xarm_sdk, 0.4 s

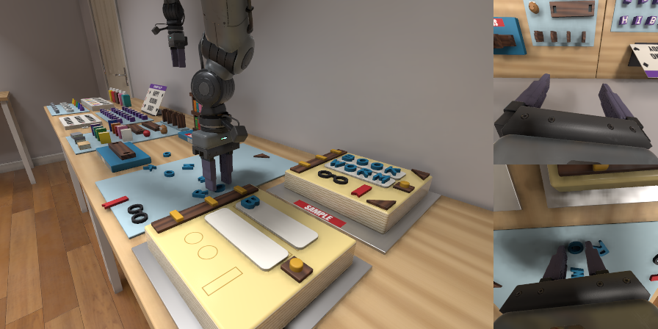R 288 -327 28, 0 0 -100, -95 -30 0, 36. L 429 405 267, 0 0 -100, 0 100 0, 94. Base. Camera 89 -811 287, 45 80 -39, 87 -50 -1
right.set_servo_cartesian([288.2, -326.7, 28.1, 179.8, 0.0, -72.6])
right.set_gripper_position(330)
left.set_servo_cartesian([429.4, 405.3, 267.2, 180.0, 0.0, -180.0])
left.set_gripper_position(850)
base.move(0.0, 0.0, 0.0)

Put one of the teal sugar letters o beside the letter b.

right.set_servo_cartesian([288.0, -327.2, 19.8, 179.9, -0.1, -72.1])
right.set_gripper_position(239)
left.set_servo_cartesian([429.5, 405.0, 267.2, 180.0, 0.0, -180.0])
